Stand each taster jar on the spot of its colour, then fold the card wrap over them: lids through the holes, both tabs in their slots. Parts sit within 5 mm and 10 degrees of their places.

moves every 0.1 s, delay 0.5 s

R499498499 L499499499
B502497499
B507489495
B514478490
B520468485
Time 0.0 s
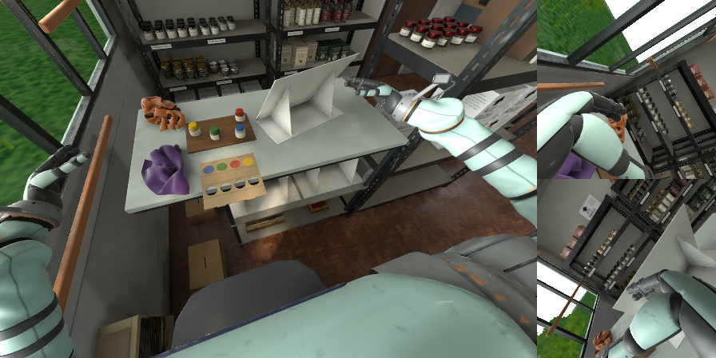C555 R556562364401490513511522597081t513490603i518589604m503590605e627570269 L406570312544485589583469454081t513510603i518411604m503411605e415621209

B525460482
B530453479
B532448477
L500499500 B533447476
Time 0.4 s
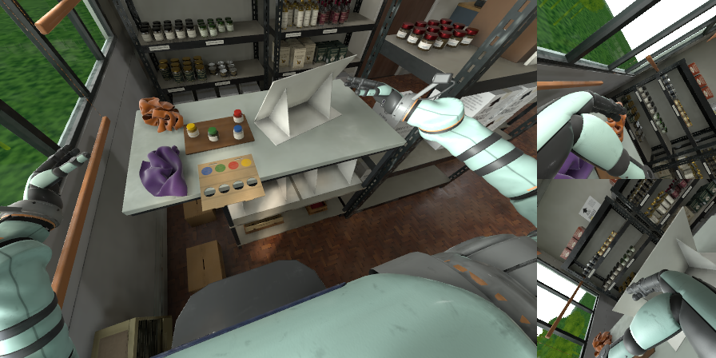C555 R556561364401490513511521597081t513490603i518589604m503590605e629570271 L406570312544484588583469453081t513510603i518411604m503411605e417621212

B532448476
B530452478
R499497496 B527457481
B522465484
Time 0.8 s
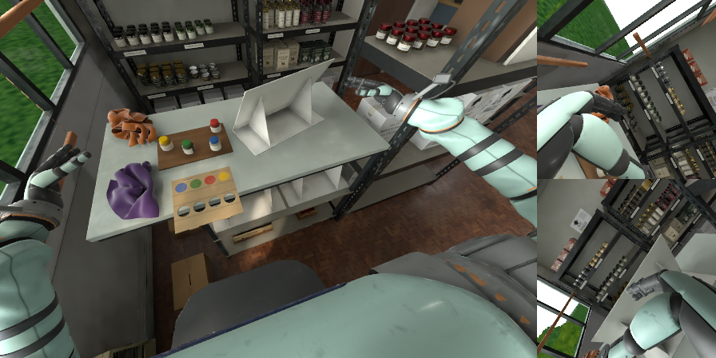C555 R556562364401490514511522597081t513490603i518589604m503590605e625570268 L406570312544485589583469453081t513510603i518411604m503411605e413621206

B516475488
B509485493
hold
hold
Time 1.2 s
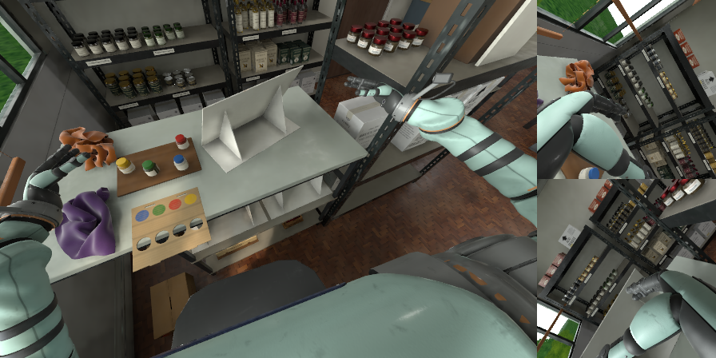C555 R556562363401490513511522597081t513490603i518589604m503590605e626570268 L405570311544485589583469454081t513510603i518411604m503411605e414621208

hold
hold
hold
hold
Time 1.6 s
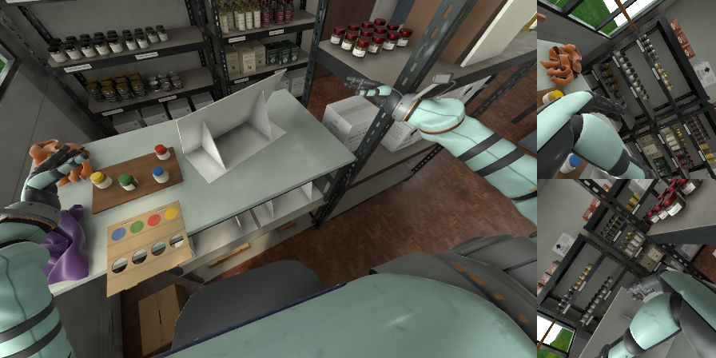C555 R555562363401490513511522597081t513490603i518589604m503590605e626570267 L405570311544485589583469454081t513510603i518411604m503411605e413621207

hold
hold
hold
L491504501498501503500t500496501i500504501m500504500
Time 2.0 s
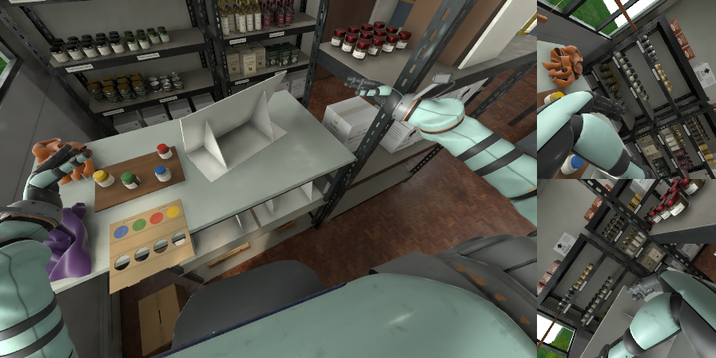C555 R556562364401490513511522597081t513490603i518589604m503590605e627570269 L406570312544485589583469454081t513510603i518411604m503411605e415621210

L484510505495502506500m500505500
L477515508492503508500t500496501i500505501m500505500
L472518510491504510500t500494500i500505500m500505500
L468521511489504512500t500495501i500503501m500501500
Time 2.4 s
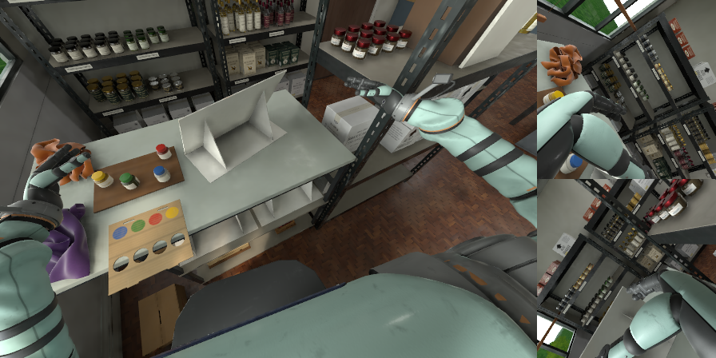C555 R556562364401490513511522597081t513490603i518589604m503590605e627570269 L406570312544485589583469454081t513510603i518411604m503411605e414621210

L465523512488504513500t500481502i500511502m500506501
L464523513488504513500t500498500i500501500m500501500
L465523513488504513500t500486500i500509500m500506500
L465524513488505514500t500508498i500494498m500500499
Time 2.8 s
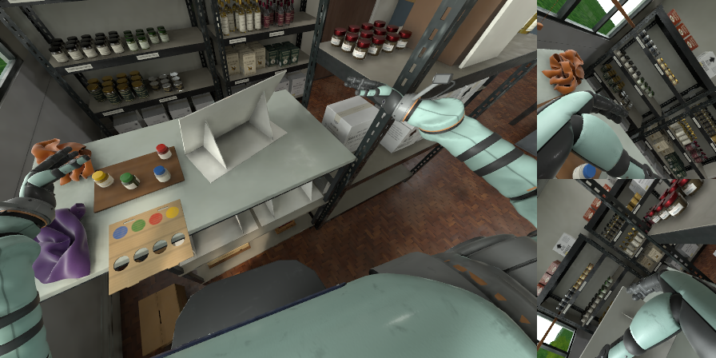C555 R556562364401490513511522597081t513490603i518589604m503590605e627570269 L398576315548497588584473453078t513506604i518416605m503415605e406617207

L465524513487505514500t500507499i500496499
L465524514487504514500m500498500
L466524514488504514500
L467524514488504514500
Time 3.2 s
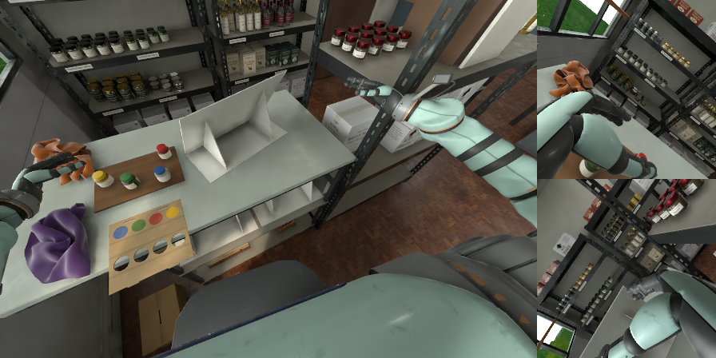C555 R556562364401490513511522597081t513490603i518589604m503590605e627570269 L384587321552522582585481451061t513495606i518423607m504419606e391606206

L468524514488504513500
L472524513488504513500
L477524513489504512500
L483523512491503510500
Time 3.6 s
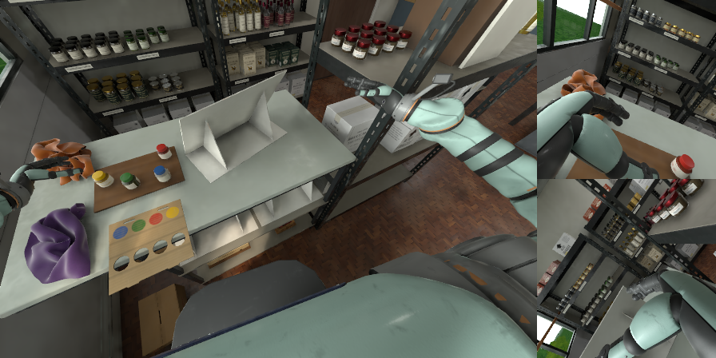C555 R556562364401490514511522597081t513490603i518589604m503590605e627570269 L368599327551547572584490447069t513501605i518420605m504420605e381595211

L489522511492503509500
L497519509493503508500
L503515507494502506500
L503507504
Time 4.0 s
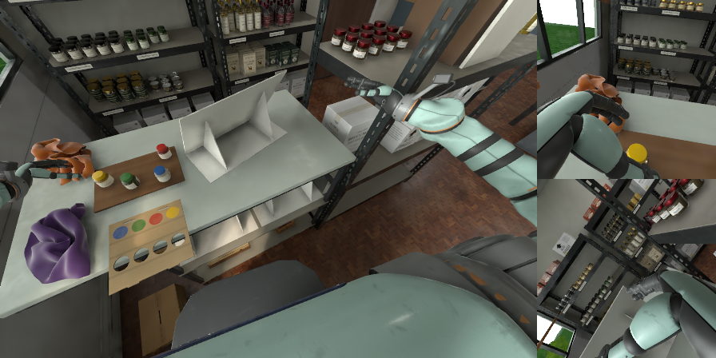C555 R556562364401490514511522597081t513490603i518589604m503590605e627570269 L353613334544570557581497442070t513502605i518419605m504419605e377588225

L502502500
L501499499500500501500
hold
hold
